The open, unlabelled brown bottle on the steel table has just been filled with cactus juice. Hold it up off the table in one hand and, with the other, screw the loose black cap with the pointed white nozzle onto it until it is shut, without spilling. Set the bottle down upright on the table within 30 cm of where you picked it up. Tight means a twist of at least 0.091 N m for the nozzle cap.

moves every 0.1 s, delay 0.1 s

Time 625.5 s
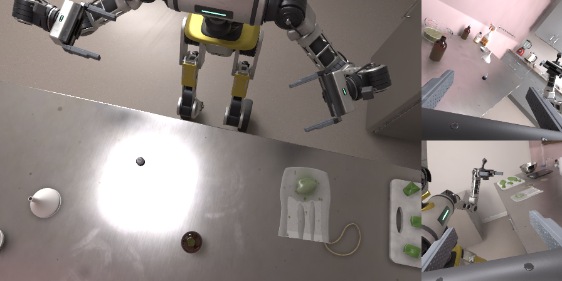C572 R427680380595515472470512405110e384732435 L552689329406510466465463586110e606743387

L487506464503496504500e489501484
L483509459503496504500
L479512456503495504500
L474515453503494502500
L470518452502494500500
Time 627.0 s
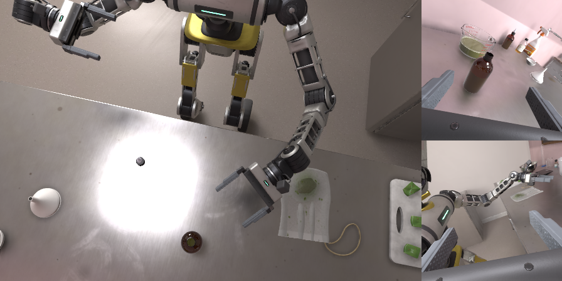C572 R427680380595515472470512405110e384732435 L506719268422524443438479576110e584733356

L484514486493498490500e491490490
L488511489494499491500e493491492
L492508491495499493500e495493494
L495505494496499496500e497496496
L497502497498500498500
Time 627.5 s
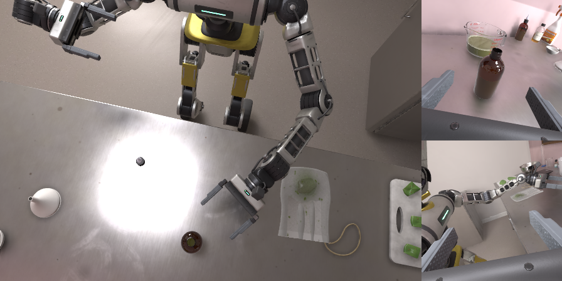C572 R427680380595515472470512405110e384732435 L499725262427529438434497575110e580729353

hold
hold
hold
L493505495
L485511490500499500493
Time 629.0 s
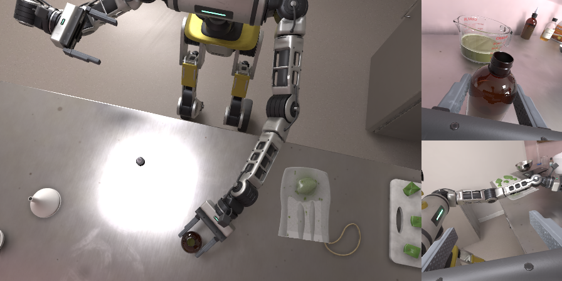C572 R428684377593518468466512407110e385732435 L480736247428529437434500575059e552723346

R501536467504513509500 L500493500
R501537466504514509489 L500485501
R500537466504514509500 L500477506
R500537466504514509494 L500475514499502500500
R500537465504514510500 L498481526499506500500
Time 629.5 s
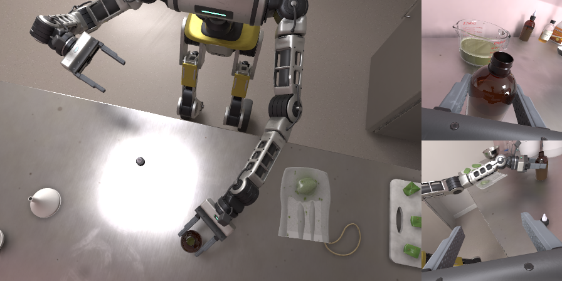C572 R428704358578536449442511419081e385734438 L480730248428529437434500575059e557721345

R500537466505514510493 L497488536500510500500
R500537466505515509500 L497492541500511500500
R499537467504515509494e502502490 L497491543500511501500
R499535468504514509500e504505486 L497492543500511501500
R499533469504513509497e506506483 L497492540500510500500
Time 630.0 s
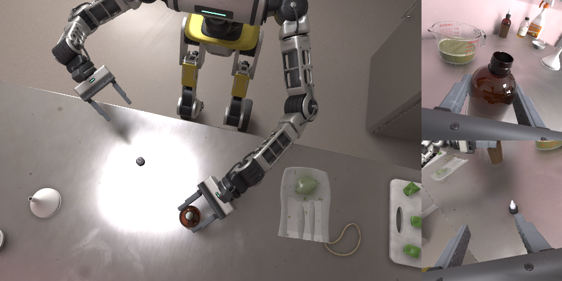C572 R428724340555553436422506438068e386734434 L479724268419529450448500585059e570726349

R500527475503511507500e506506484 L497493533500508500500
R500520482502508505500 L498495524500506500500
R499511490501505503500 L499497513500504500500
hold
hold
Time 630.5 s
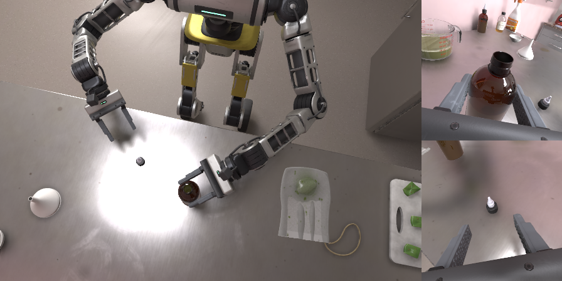C572 R428735330540560431413500450065e388736429 L478721281414530459457500590059e575728350

hold
R504505494
R509511487500500500495
R514518479
R517522475500500500496
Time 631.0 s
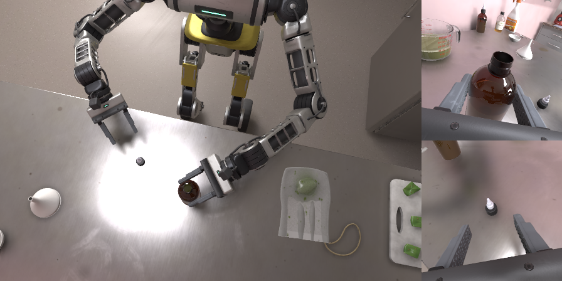C572 R430737327540560431413500450060e390738426 L478721281414530459458500591059e575728350

R517522475
R515520477
R512517481
R509514485500500500496
R506510489
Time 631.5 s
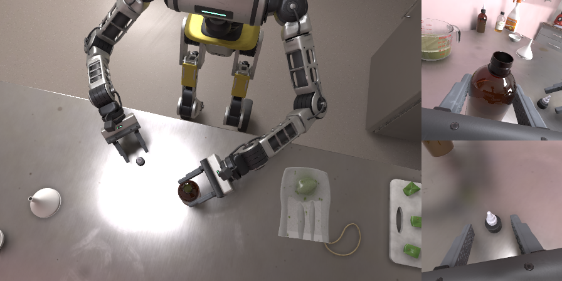C572 R438748315540560431414500450056e397743416 L478721281414530459458500591059e575728350

R504507493
R502504496
hold
hold
R500500501500500500463
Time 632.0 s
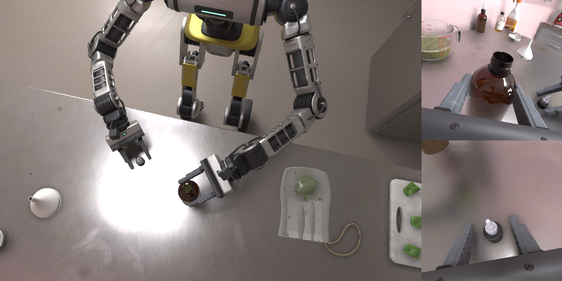C572 R440752311540560431414500450052e400745414 L478721281414530459458500591059e575728350

hold
hold
hold
R500498500 L500499502
R500490500 L500500508500501501500
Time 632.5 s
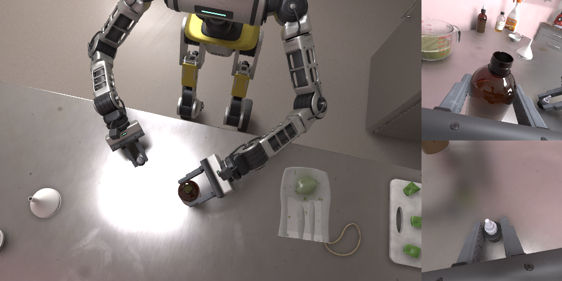C572 R440752311540560431414500450026e400745414 L478721281414530459458500591059e575728350

R501479501 L500500515500502501500
R506469506 L500500524500503500500
R512463512500499500500 L500500531500505500500
R519463520500497500500 L500501536500506500500
R525466525500495500500 L501500537500506500500
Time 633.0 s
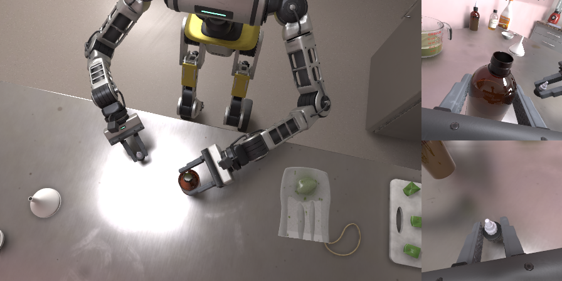C572 R443738315541560431414500449026e398740410 L478722292411529464463500593059e581730354

R527467527500495500500 L500500539500506500500
R527467527500495500500 L500500539500506500500
R527468527500495500500 L500500539500506500500
R528468527500495500500e505491483 L500501539500506500500
R528467527500496500500e507489479 L500501539500506500500
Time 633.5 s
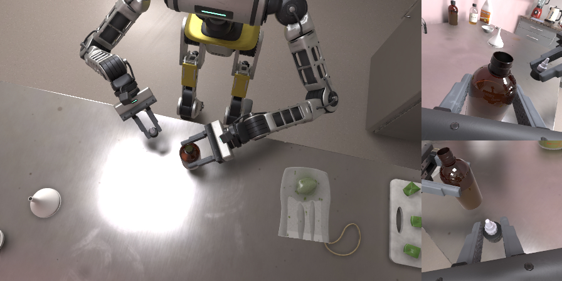C572 R458720329546560435419499442026e398735404 L478722313408529474473500596059e589732359

R527467527500496499500e507486477 L500501539500506500500
R526469527501495499500e508483475 L501501537500506500500
R525471525501495500500 L501500533500505500500
R521476520 L500500527500504500500
R515482515500498500500 L500500520500503500500
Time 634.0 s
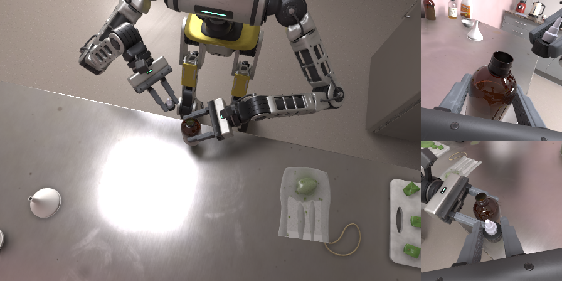C572 R471704343551560439423500436026e402726391 L478722332406529483482500598059e593734363

R507491508 L500500510500502500500
R503497502
hold
hold
R506503492496500496500
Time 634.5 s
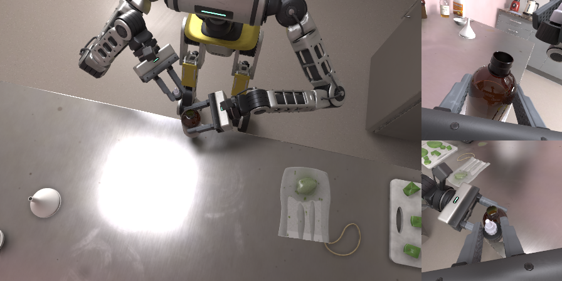C572 R474700346552560440424500435026e403724389 L478722336406529485484500599059e594734363

R513506484491500493500
R517508481489500491500
R516508483490500491500
R511507487494500495500
R507504491
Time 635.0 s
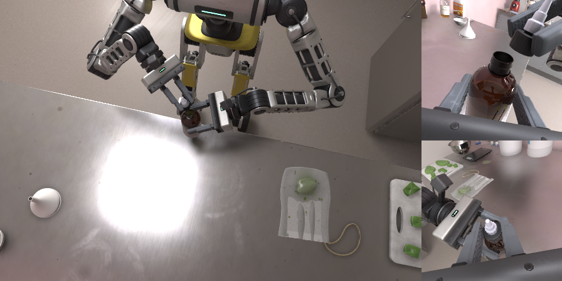C572 R481704338559544432424501435026e407735394 L478722336406529485484500599059e594734363

R506502494500500501500
R505502495502500502500
R503502496507500505500
R502503498510500508500
R501504500509500508500
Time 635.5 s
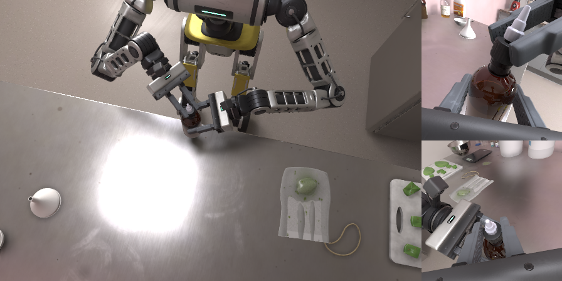C572 R483705335556551435424500435026e410731388 L478722336406529485484500599059e594734363

R500504501507500506500
R499506501
R500507500501501501500
R500504500500508500500
R500501500500515500500
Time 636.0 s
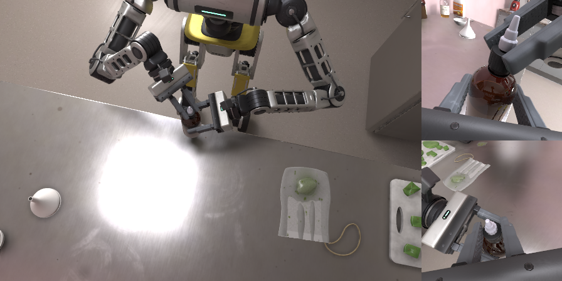C572 R483708335551560438423500436026e410728385 L478723336406530485484500599059e594734363

R500501500500519500500
R499500499500520499500e510490489
R499500499500520499500e505481488
R499500500500518499500e500475489
R500500500500511499500
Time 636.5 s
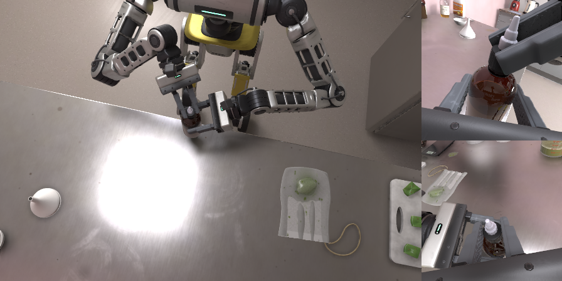C572 R483708335529560425407499463026e414723381 L478723336406529485484500599059e594734363

R500501500
hold
hold
R501500500500500500515
hold
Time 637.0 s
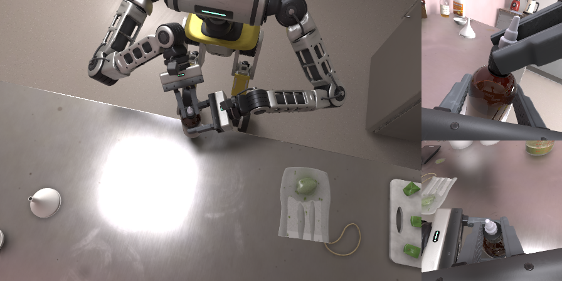C572 R482708335522560423404500473026e414719379 L478723336406530485484501599059e594734363

hold
hold
R500500500501500500500
R500501500507500502500e500486495
R500502500514500504500e500474491
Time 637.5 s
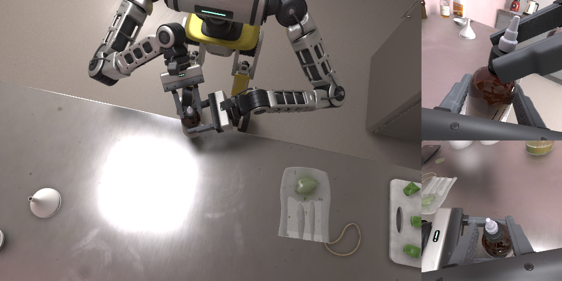C572 R483708335521561424404500473041e414717378 L478722336406529485484500599059e594734363

R500503501517500505500e500471491
R500503502517499505500e501472493
R499502502517499505500e502473494
R499502501517500505500e504474494
R500502501517500505500e506475494
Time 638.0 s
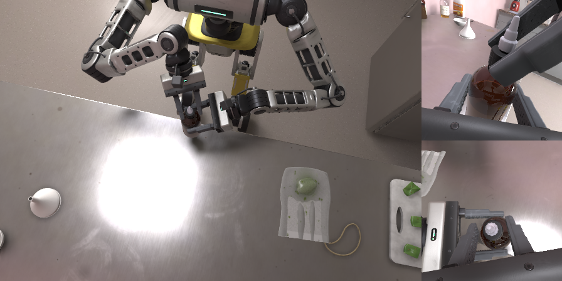C572 R482709335515583446404500472041e415702374 L478722336406529485484500599059e594734363

R500501502517500505500e506475495
R499501502517500505500e507476496 L500499501e500500500
R499500502517500504500e508477496 Le499501501
R500500502517500504500e509479497
R500500502517500505500e511480497
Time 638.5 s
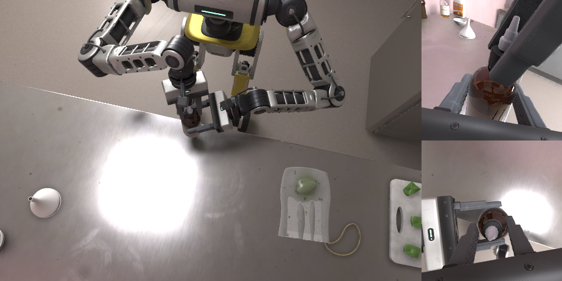C572 R482710336507597475404500472041e419689372 L478722336406529485484500599059e594734363

R499500502517500505500e513480497
R499500502516498505500e513480498
R500500501510488504500e506479502
R500500500503480502500e499478505
R499499500500485500500
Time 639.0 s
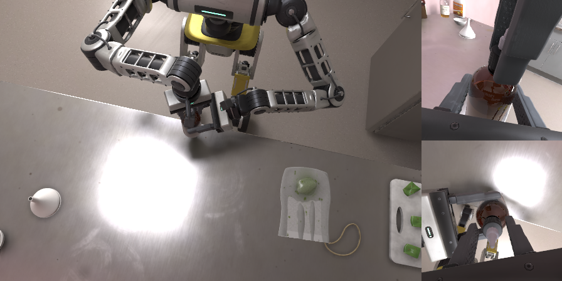C572 R482710337500600501408500461041e424678372 L478723336406529485484500599059e594734363

R499500500499494499500
hold
R501500500500500500500
hold
R500500500500500500473
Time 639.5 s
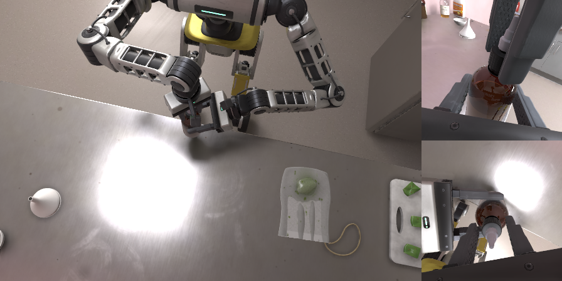C572 R482710337500600500412500453041e423678372 L478722336406529485484500599059e594734364

hold
hold
hold
R500500500500511500500e499487504
R500500500500530500500e498473509
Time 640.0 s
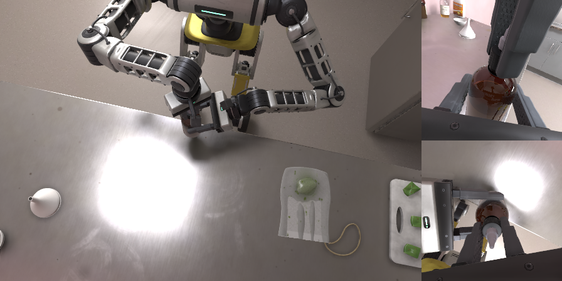C572 R482710337500600500411500454027e423676373 L478723336406529485484500599059e594734364

R500499500500544500500
R500499501500549500500
R500500500500549500500
R501500500500549500500
R501500500500549500500
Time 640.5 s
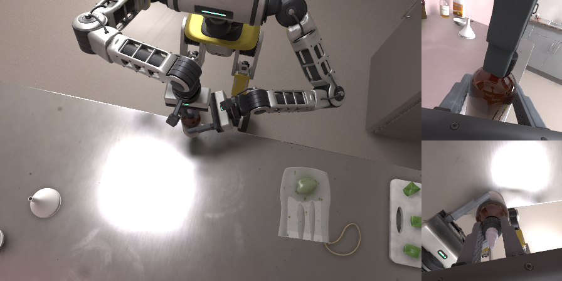C572 R482710337500600500403500525027e422669375 L478722336406529485484500599059e594734363

R501500500500549500500e501489504
R501500501500549499500
R501500501500550499500
R501501500501550499500
R501500500501549499500
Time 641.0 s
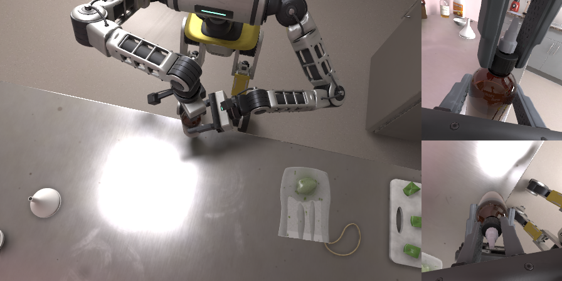C572 R482710337500600500469500595027e423663378 L478722336406529485484500599059e594734364

R501500500500538500500
R501500500500519500500
hold
R501500500
hold
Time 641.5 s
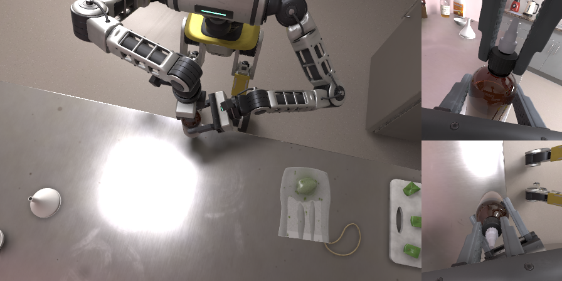C572 R482710337499600500512500599027e423661378 L478722336406529485484500599059e594734364

R501500500500499499513
R501500500
hold
hold
R500500500500488500500
